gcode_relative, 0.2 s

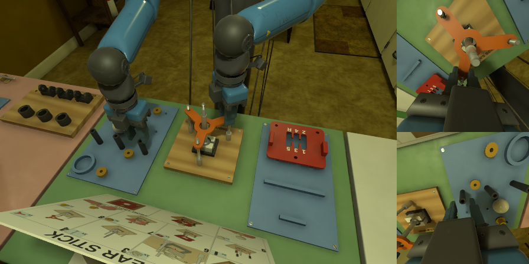R 428 -169 84, 0 0 -100, -1 -100 0, 32. L 332 58 118, 0 -1 -100, -80 -60 0, 23. Base. Camera 738 123 558, -59 -22 -77, -28 96 -6

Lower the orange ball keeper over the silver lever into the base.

T2 G91 G1 X0.0 Y0.0 Z-12.6 A0.0 B0.0 C0.0 S13.7
